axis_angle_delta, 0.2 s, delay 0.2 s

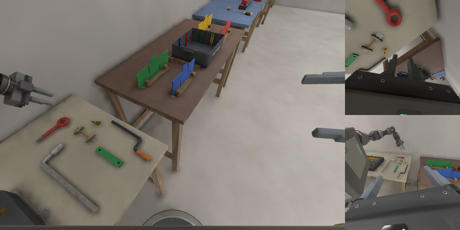R 320 -269 390, 28 93 -24, 95 -23 20, 110. L 563 505 165, 40 -36 -84, 92 17 36, 28. Base. Head 0 50. Camera 126 0 591, 64 0 -77, 0 -100 0

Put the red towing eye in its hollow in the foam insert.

right position: 0.0 0.0 0.0
left position: 0.7 2.5 -5.7; rotation: 0.07 0.60 0.79 33.8
